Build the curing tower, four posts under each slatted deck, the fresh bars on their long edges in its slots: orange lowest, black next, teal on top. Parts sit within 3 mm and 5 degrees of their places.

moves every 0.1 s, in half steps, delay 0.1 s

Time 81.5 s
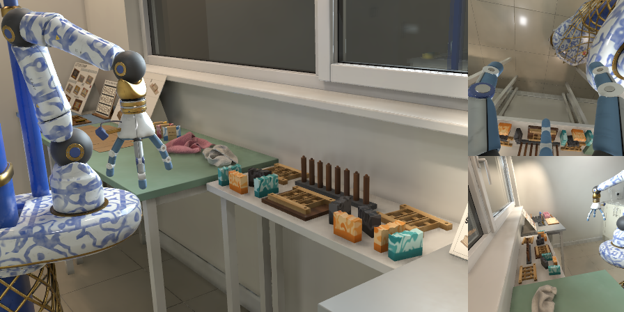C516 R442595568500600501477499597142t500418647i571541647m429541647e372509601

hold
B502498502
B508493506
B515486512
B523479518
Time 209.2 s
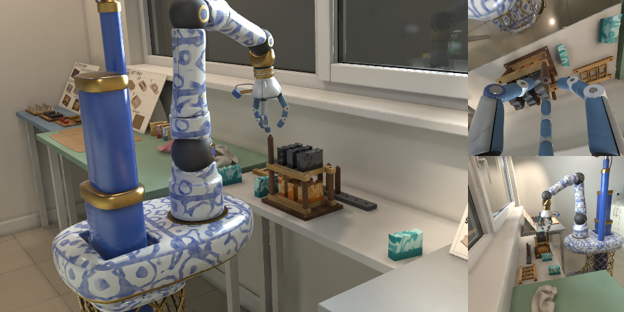C516 R524589663507599507529491595043t500471646i526515646m475515646e475506593

R571492532i496498499m504498499
R576544536499500497500t500510496i487492494m514492494
R577574538500500496500t500501500i497498499m503498499
R574580537t500507498i491495497m508495497e533524588
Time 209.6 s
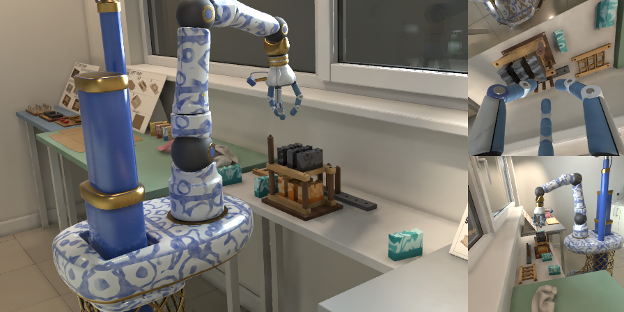C516 R537586669508599507529491595031t500476645i520512645m480512645e480507604

R573580539501500496500t500495502i507504503m493504503
R572580541502500494500t500496502
R571582538m493504503
R564580535
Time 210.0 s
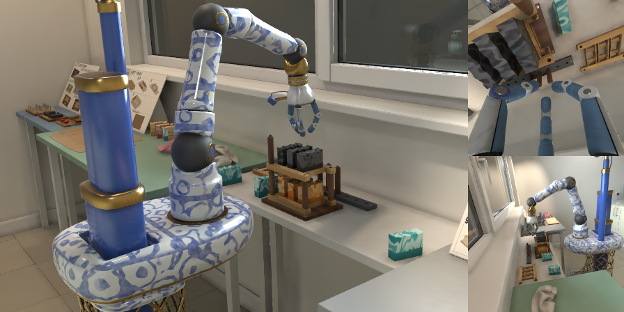C516 R552603677509599507529491595028t500477646i519511645m481511645e488514623

R548568525501500496500
R529554513
R514532508
R507516503
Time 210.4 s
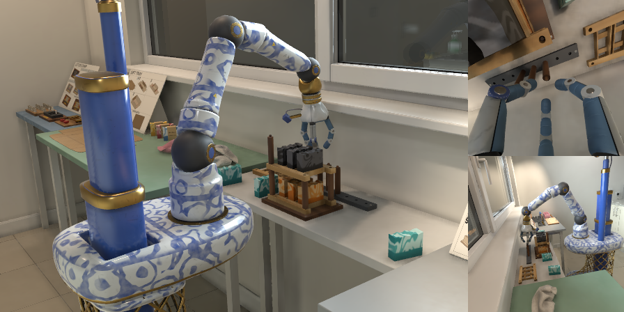C516 R562617683510599507529490595035t500475647i522513646m478513646e496521634

R502506501
hold
hold
hold
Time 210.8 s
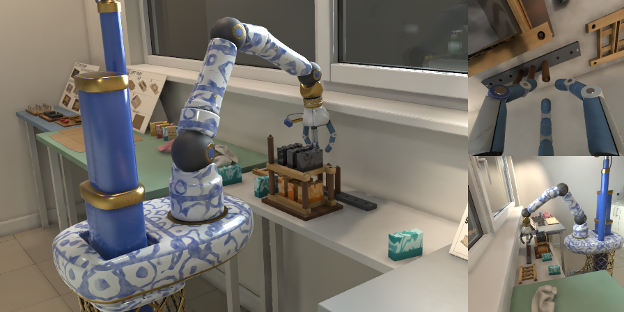C516 R563619684511599508529489595035t500474647i522513646m478513646e497522635

R499518502
R499536504502500501500
R499544504
R500542500
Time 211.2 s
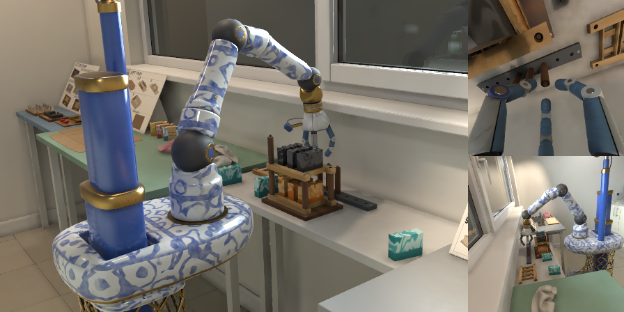C516 R563624684511599508529489595035t500474647i522513646m478513646e498523636

R501534498
R501526498t500503500i499499500m502499500
R498518499t500505500i497498500m504498500
R500510500t500505500
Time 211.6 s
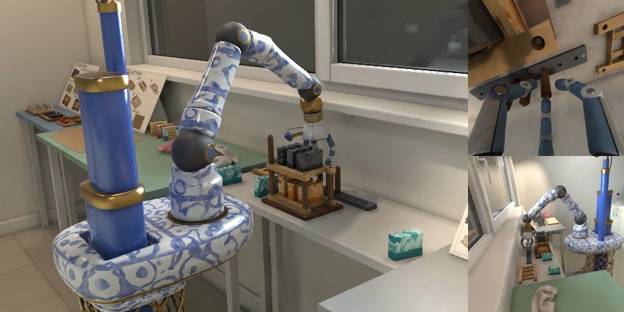C516 R563631684511599508529489595033t500476647i522512646m479512646e500526638

R500504500t500505500i497498500m504498500
Rt500505500i496498500m504497500
Rt500505500m504497500
Rt500505500i496498500m504497500
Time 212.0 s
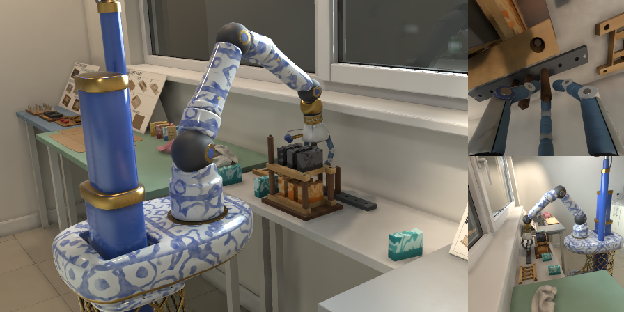C516 R563632684511599509529489595023t500482647i518510646m483510647e501526639

R500500500t500505500i496498500m504498500
Rt500505500m504498500
Rt500501500i499499500m502499500
Rt500509495i489493494m512493493
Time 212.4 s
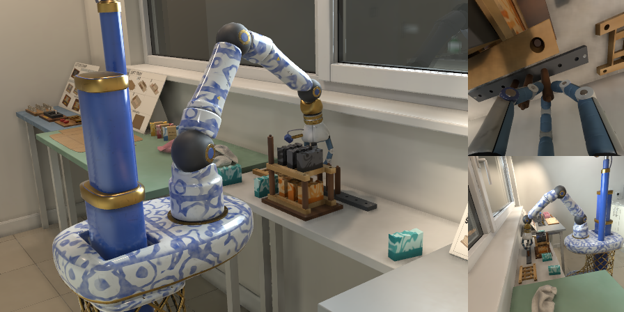C516 R563632684511599509529489595015t500487647i515509647m486508647e501526639

Rt500518488i477486484m524486483
Rt500526483i469482476m531482474
R500496500m530483476
R500476500t500523485
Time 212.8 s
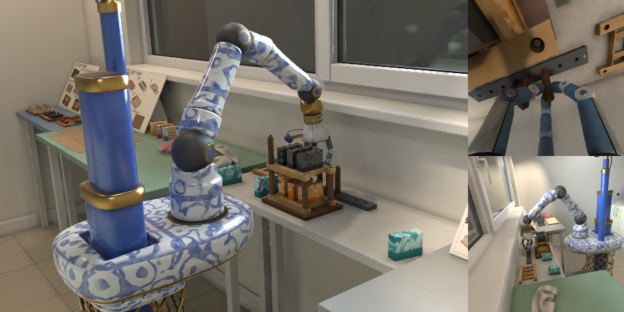C516 R563632684511599509529489595011t500489645i514508646m488507646e501526639

R499452497
R495424490
R490406481
R486394469e462460453
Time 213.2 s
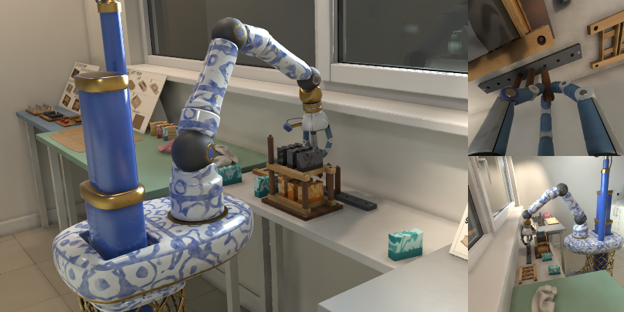C516 R562620683511599509529488595011t500489645i514508645m488507645e498522635

R484394457
R482396448
R481402439
R477406431
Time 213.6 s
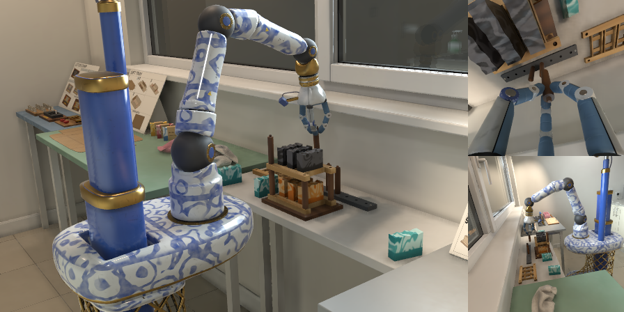C516 R559598673511599509529488595011t500489645i514508645m488507645e490514623

R475410426
R477414420
R478420419497500503500
R476424413
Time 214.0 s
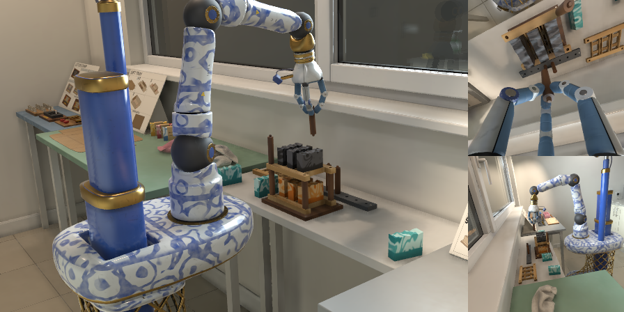C516 R554579657512599509528488595011t500489645i514508645m488507645e483508606

R474432411
R472462406
R472500406
R478552429
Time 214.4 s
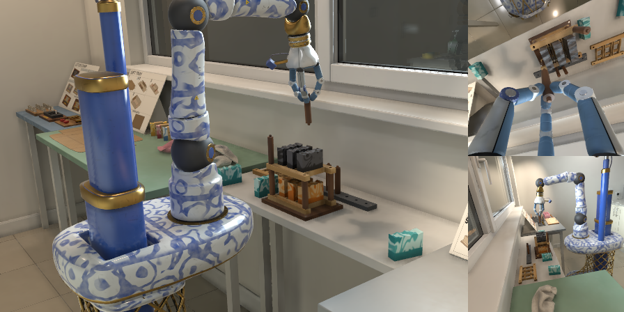C516 R548568638511599509528488595011t500489645i514508645m488507645e475506589

R485592460
R492610488
R494606498
R496584500
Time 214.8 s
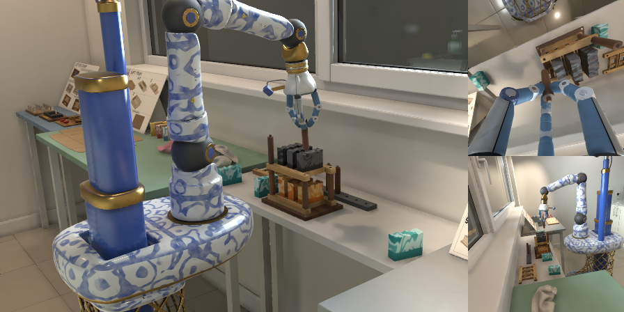C516 R546585631511599508528489595011t500489645i514508645m488507645e472506583

R497558501
R500532500
R500514500
Rt500522486i470483476m529484477
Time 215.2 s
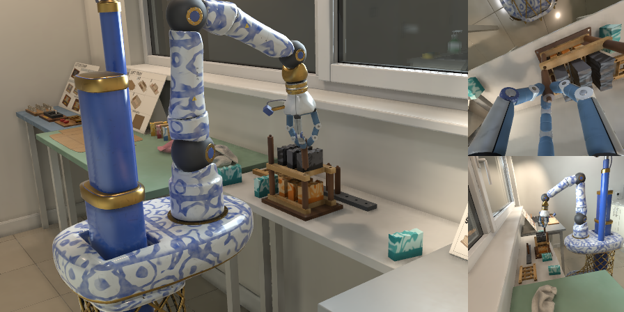C516 R545599631511599508529490595011t500489645i514508645m488507645e474506587

R500502500
hold
R500500500
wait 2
R501506498502500505500
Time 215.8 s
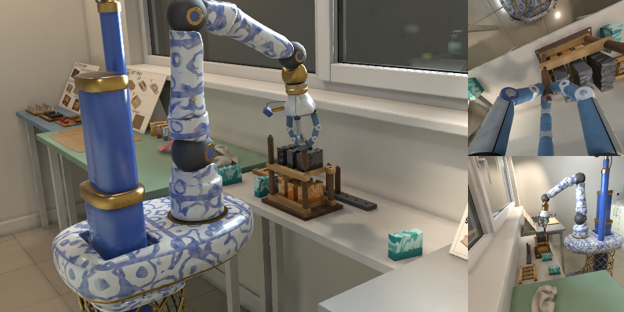C516 R545599631511599508529489595011t500489645i514508645m488507645e475506587

R500512496505500508500
R501512498
R501510498501500503500
R500508500
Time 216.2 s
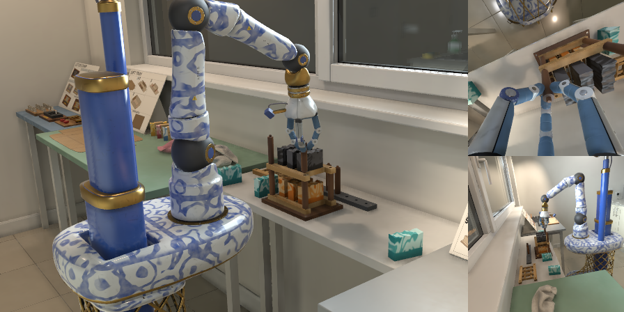C516 R545601630507599510529488595011t500489645i514508645m488507645e476506588

R500508500
R500506500
R500504500
hold
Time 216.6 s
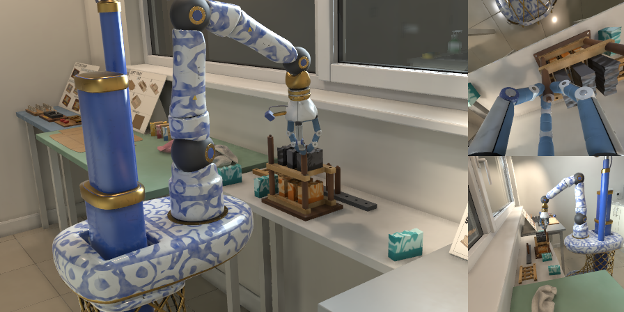C516 R545603631506599510529488595011t500489645i514508645m488507645e476506590

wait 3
Rm530485477
hold
hold
R501500498
R503500499
